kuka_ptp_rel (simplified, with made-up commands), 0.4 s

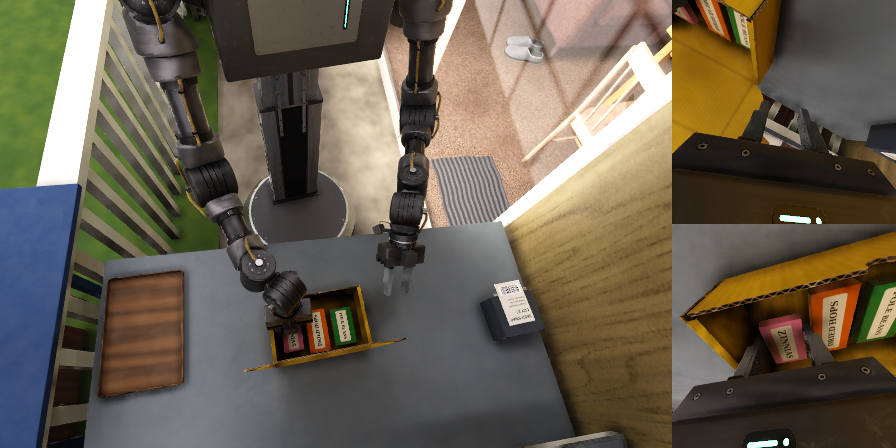R joints 28 2 -19 62 -21 -75 44, 612 -165 40, 24 -2 -97, 10 100 0, 51. L joints 12 9 -27 95 -6 -53 41, 602 110 143, 72 -24 -65, 6 96 -28, 40. Torso joints 920. Base. Camera 742 -162 1023, -36 18 -91, 28 96 8

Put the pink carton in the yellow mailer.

R: PTP_REL {A1 0.50, A2 0.07, A3 -1.12, A4 -3.24, A5 1.23, A6 2.79, A7 -0.46}
R: GRIP(56.8)
L: PTP_REL {A1 0.11, A2 -0.08, A3 -0.12, A4 -0.17, A5 0.15, A6 -0.02, A7 -0.09}
